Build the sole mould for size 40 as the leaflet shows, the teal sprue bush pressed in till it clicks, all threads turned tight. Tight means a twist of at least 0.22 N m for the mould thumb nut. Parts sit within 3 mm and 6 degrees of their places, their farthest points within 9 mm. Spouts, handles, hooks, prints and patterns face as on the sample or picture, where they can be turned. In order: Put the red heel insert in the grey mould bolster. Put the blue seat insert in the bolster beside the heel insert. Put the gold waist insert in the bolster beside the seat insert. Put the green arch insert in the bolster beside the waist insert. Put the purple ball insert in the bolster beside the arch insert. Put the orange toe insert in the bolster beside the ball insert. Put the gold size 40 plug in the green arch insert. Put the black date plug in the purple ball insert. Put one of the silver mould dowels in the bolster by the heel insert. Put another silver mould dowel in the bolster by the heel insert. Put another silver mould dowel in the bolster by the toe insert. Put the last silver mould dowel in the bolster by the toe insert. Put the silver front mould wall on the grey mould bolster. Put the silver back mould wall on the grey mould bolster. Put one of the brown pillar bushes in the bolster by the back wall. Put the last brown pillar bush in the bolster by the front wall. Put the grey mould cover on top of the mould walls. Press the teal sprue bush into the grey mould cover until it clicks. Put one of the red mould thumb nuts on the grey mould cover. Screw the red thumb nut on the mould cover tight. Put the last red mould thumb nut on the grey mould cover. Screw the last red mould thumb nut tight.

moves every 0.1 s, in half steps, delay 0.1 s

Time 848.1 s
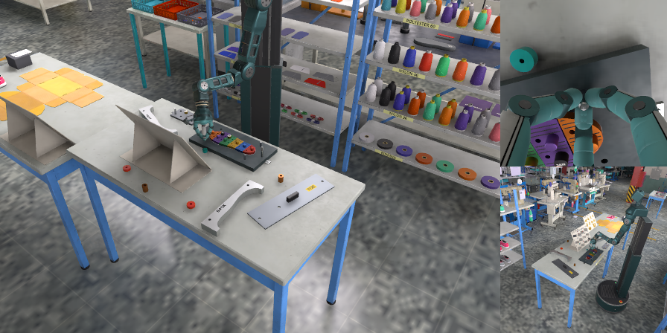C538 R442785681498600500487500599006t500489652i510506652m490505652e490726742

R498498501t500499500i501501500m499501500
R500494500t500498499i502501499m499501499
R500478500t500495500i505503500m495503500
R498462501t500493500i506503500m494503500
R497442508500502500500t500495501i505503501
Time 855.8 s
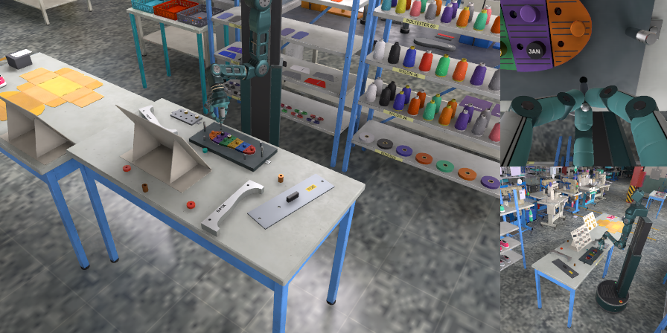C538 R461776705500600500462500592004t500492651i509505652m490506651e508730758

R500514494i478489485m521489486
R500518496503500503500i478489485m521489486
R502518499i478489485m521489486
R503518501i478489484m521489485
R501518502t500514492i478489484m521489486
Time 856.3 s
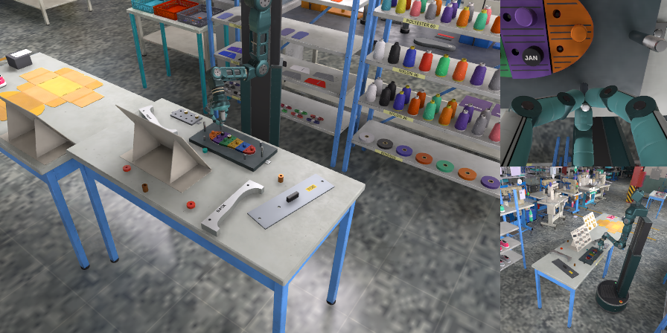C538 R461780705498600502462497592004t500492651i509505652m490506651e508730758

R501520502i478489484m521489486
R501524502i478489485m521489486
R501526502502500499500i478489485m521489486
R501530502i478489485m521489486
R500528500i478489485m521490486
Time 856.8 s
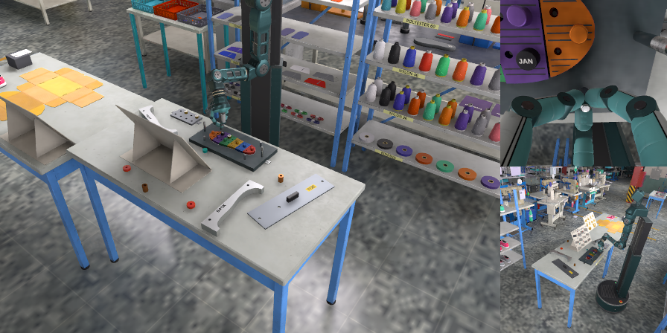C538 R461784705498600502462497592003t500492651i509505651m491505651e508730758

R503526501i478489485m521490486
R501520502i478489485m521490486
Rt500515491i479488486m521488486
hold
hold
